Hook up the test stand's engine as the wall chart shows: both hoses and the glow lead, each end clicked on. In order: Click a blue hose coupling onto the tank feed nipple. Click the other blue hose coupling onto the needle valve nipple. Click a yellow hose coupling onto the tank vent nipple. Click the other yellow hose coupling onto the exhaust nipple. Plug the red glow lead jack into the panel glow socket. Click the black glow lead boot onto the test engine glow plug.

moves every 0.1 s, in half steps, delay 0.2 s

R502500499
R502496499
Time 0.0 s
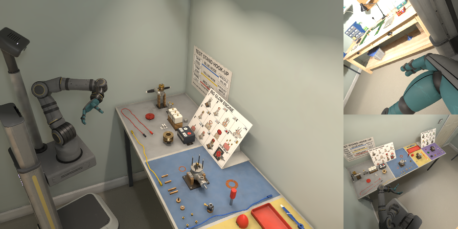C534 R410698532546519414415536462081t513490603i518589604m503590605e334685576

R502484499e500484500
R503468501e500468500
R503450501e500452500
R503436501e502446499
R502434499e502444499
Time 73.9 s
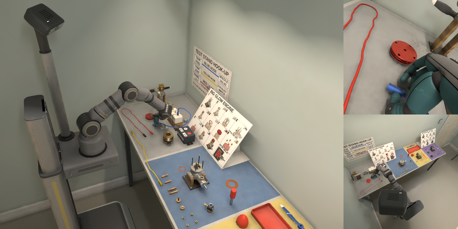C534 R481775621472596496486500599013t514521590i514557591m505537562e451680564

hold
Rt501503500i500497500
Rt501505500i501495500
hold
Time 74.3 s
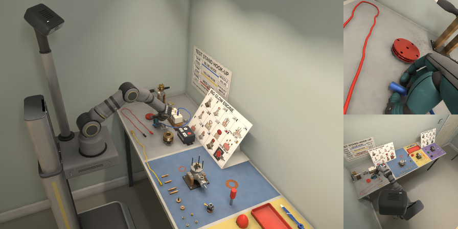C534 R481776621472596496486500599013t514521590i514557591m505537562e451681564

Ri500495500
Rt500502500i500495500
Rt499497500i500495500
Rt500496500i501495500
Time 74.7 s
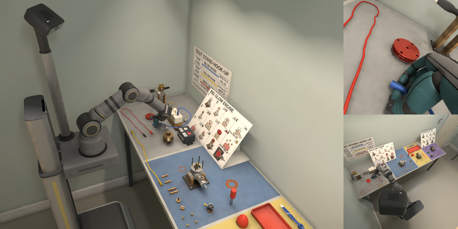C534 R481776621472596496486500599006t515526591i515552592m505537562e451681564

Ri501495500
Rt500498500i501495500
Ri501495500
Rt500503499i500498499
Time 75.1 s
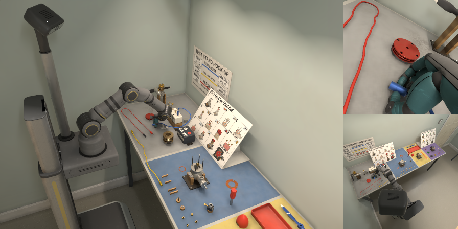C534 R481776621472596496486500599006t515522591i516546592m505537562e451681564

Rt500506498i500497497m500500498
Rt501508497i501496496m500500497
hold
Rt500506498i501494497m500500497
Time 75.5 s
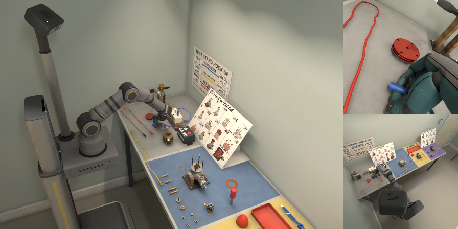C534 R481776621472596496486500599003t515525590i516545591m505537561e451681564

Ri500493497m500500497
hold
hold
Rm500500497
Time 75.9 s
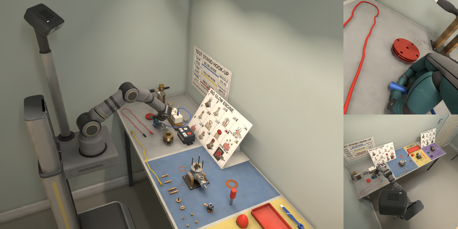C534 R481776621472596496486500599002t514526590i516545592m505537558e451681564

R499490498t502511495i503487492e501494493
R499472498t503519489i505481484e494484490
R501452497500498500500t504524485i506478480m500501499e489474488
R502440499m500501499
R500434500503496494500t504525484i506478480m500501499
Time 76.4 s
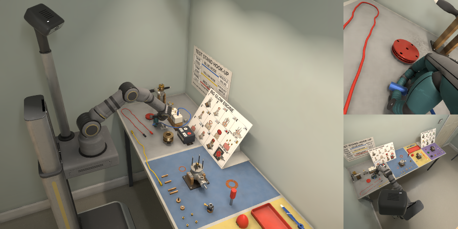C534 R481775621472596496486500599002t514526590i516544592m505537555e451680563

R497432504508492486500
R497430506513486479500m500500499
R496430509518482471500
R497432511523480467500
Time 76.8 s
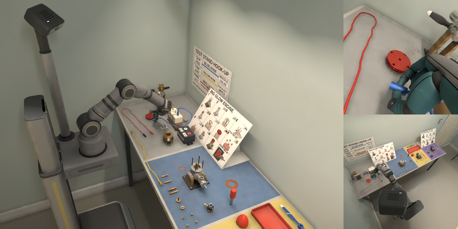C534 R481765621475597497484499599001t514527590i516544591m505538554e448674561

R497436511526478465500
R499438510526478465500
R499440510527478466500
R500442512527478466500
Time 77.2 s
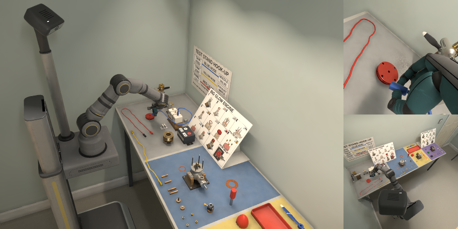C534 R481754623493599507473491596001t515527590i516544592m505538553e442666557

R501446513527478466500
R504450516526478465500
R507456517525478463500
R511462519525478463500
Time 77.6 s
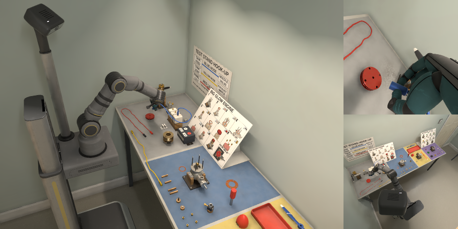C534 R481744626510597522459484590001t515527590i516544592m505538553e438660553

R514466520524478461500
R514470522524480461500
R516472521526480460500
R515474523527480462500
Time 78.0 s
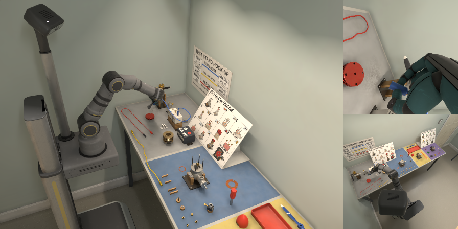C534 R483737630526589538444482581001t515527590i516544592m505538553e436658550

R520476523527482462500e516506484
R522480527528484464500
R528484533530486463500
R535494542528492464500
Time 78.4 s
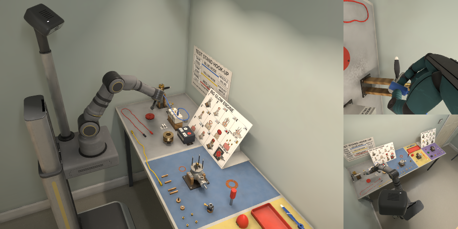C534 R486733634539575553432485572001t515527590i516544592m505538553e437658548

R544508553526498465500
R550520561523506467500
R556530567521514468500
R554532564516516471500
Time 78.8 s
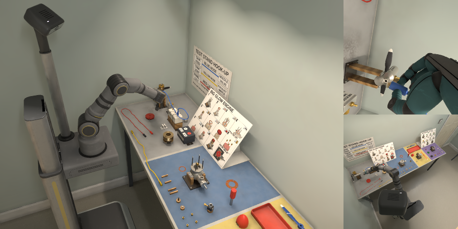C534 R491731641549557566425489565001t515527590i516544592m505538553e442662548

R547530554511516478500
R532522537507512484500
hold
R507506508
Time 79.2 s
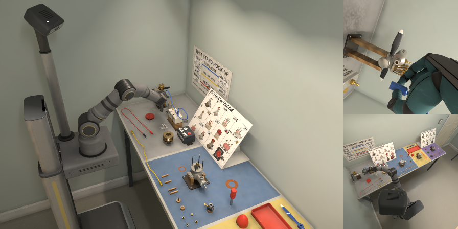C534 R501735651562541567429495570001t515527590i516544592m505538553e450671552

hold
hold
hold
hold
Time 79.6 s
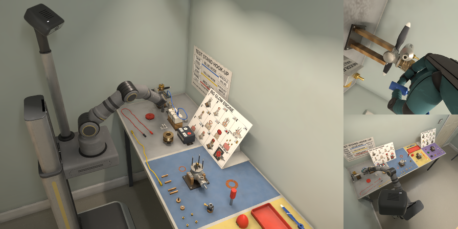C534 R503737654566537565431496572001t515527590i516544592m505538553e452674554

R509510504496500505500
R518520511492500511500
R523532517492500514500
R521534518492500514500
R516534512
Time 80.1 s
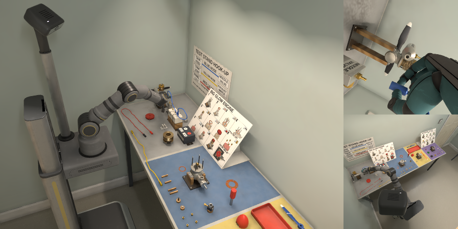C534 R504738655565540565431496572001t515527590i516544592m505538553e452675555

R508528507496500505500
R504518500
R502508499
hold
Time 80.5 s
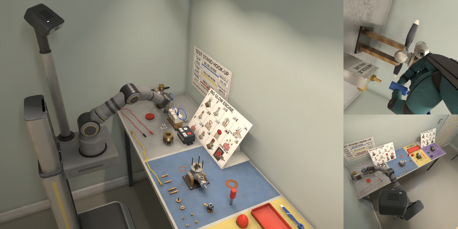C534 R507744657562546563431494572001t515527590i516544592m505538553e454680559

hold
hold
R501504497
R501508497501500502500
R503512496
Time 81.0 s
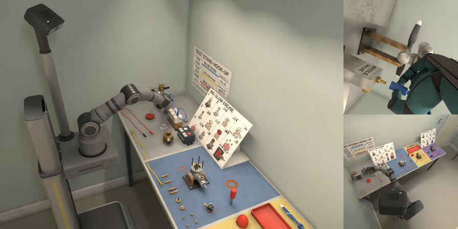C534 R507745657562547563431495572001t515527590i516544592m505538553e454681559

R502512499
R502512499
R502512499503500501500
R501514497504500503500
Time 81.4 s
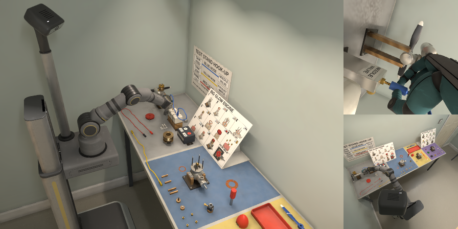C534 R507747657562547563431494572001t515527590i516544592m505538553e455682559

R503516496505500504500
R503518496506500506500
R504520495506500506500
R505520497506500506500
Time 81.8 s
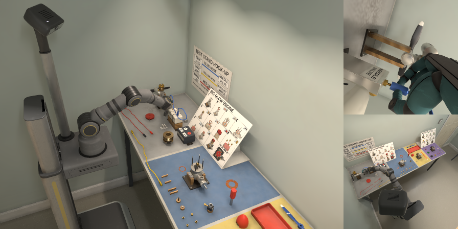C534 R507749657561546564431491572001t513527590i516544592m505538553e456683559

R505524497504500507500
R505526497
R505528497
hold
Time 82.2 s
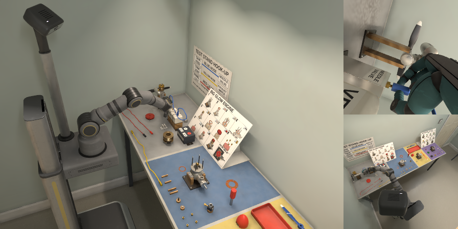C534 R507750657559546566431486571000t511528590i516544591m505538553e457685559

R505518497500500500500
hold
hold
R505516497
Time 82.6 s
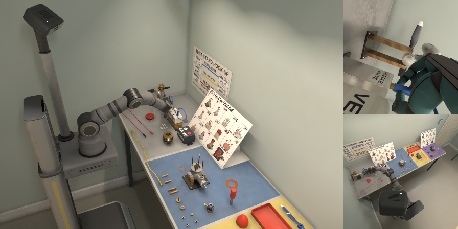C534 R507751657559546566431486571000t509529589i516544591m505538553e457687559

hold
R505512497
R503504498
R502500499
R502496499
R500494500t504513493i503487491
Rt499500499i500499500
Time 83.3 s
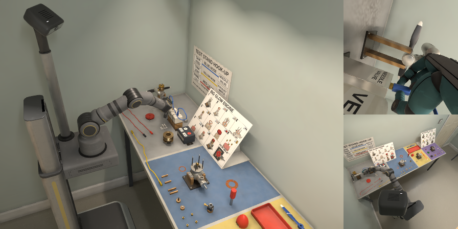C534 R507751657559546566431486571000t510528589i516544591m505538553e457686559

Rt499499499i500501500
Rt499498500
Ri500501499
R502498499t500498499i500502499
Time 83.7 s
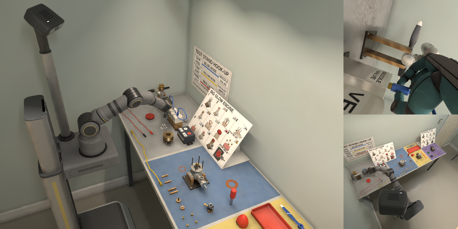C534 R507750657559546566431486571002t510527590i515546592m505538553e457685559

Rt501492501i499511499m500499503
Rt502489501i498515499m500499506
Rt503492501i498511500m500498506
Rt503499500i499504500m500500505
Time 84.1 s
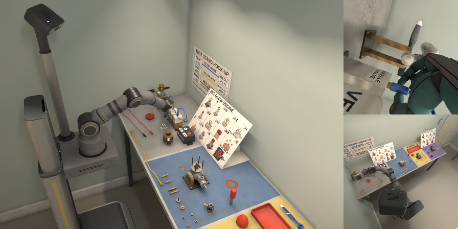C534 R507750657559546566431486571007t510524590i515549591m505537553e457686559

R490494490t502504500m500500504
R475486475m500501503
R458474457498502501500
R442466441497506502500
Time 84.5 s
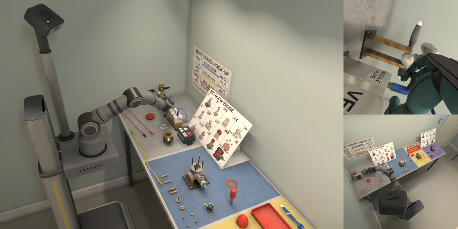C534 R507750657559546566431486571018t513518591i514559591m505536560e457685558

R437464432490514503500m500500501
R437466432482524505500
R442470434475532509500
R446472436473536513500
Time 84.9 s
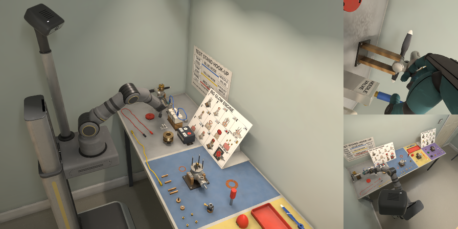C534 R499745649561548563434487574015t514520591i514559591m505537562e453674552

R451476438472536516500
R456478442474538519500
R464480449478538522500
R474482455481538524500
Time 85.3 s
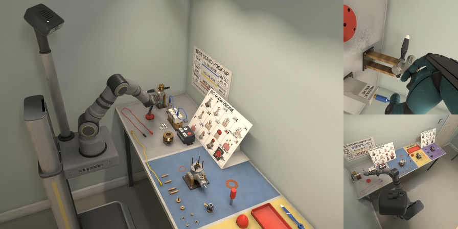C534 R490741638568559544449494586015t514520591i514559591m505537562e440660548

R485486460483536528500
R493490467487536530500
R499492470490536531500
R503494473493536532500
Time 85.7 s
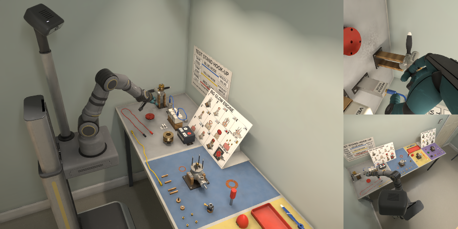C534 R484738630566571523469499595015t514520591i514559591m505537562e429653545

R506494474495536532500
R508492473497536531500
R508492473500536532500
R505492472500536532500
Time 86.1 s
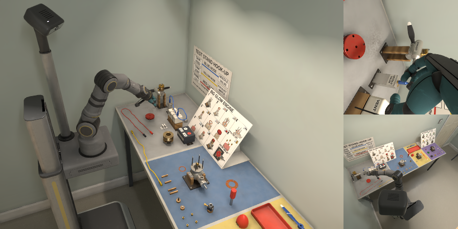C534 R484738624555583506489500599015t514520591i514559591m505537562e430653540

R505494472503536533500
R505494472504534532500
R507494471506534531500
R507496471507534533500
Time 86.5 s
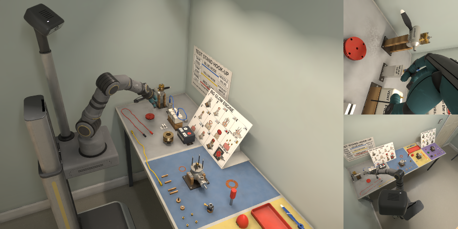C534 R484737620539592496510500600015t514520591i514559591m505537562e433654536

R507496471509536532500
R507496471509536532500
R507496471509534529500
R508496473510530526500
